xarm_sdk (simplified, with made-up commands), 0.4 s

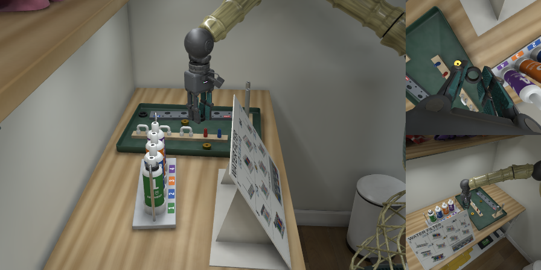R 797 -171 969, 0 0 -100, 80 60 -1, 31. Base. Camera 814 1047 1557, -2 -88 -48, -100 2 0
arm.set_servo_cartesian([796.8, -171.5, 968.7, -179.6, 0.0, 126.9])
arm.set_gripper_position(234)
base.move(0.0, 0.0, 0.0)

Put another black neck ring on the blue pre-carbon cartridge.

arm.set_servo_cartesian([845.4, -93.4, 1004.9, -180.1, 0.2, 135.0])
arm.set_gripper_position(3)
base.move(-0.2, 0.0, 0.0)
